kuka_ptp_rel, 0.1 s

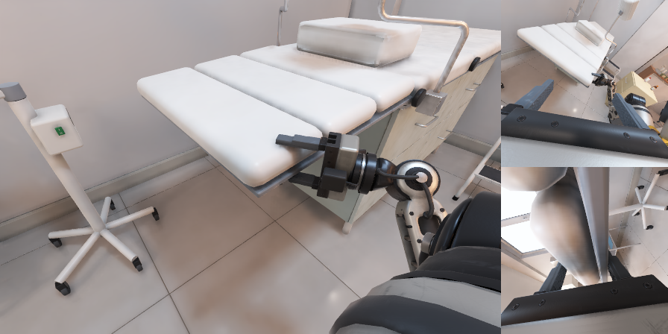R joints -20 11 52 136 -82 68 42, 344 -322 753, 87 50 -4, -2 -3 -100, 66. L joints 76 36 -15 107 -70 89 14, 385 106 1023, 16 -92 -37, -91 -28 29, 110. Torso joints 121. Camera 108 -56 1007, 61 -49 -62, -63 -78 0

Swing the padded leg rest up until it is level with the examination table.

R: PTP_REL {A1 0.11, A2 0.08, A3 0.07, A4 0.07, A5 0.12, A6 -0.08, A7 0.35}
R: GRIP(55.8)
